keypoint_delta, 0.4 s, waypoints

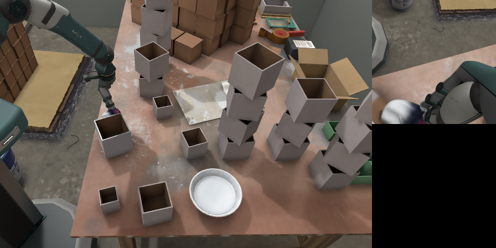R -244 830 816, 33 80 -50, -44 60 67, 0, tips 12 36 124, 23 45 124, 5 49 126. Base. Camera 1709, 6 74 67, 100 -8 0

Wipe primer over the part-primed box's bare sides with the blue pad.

R508467488499499500499499500t505517494i496492497m500493496 B500500500
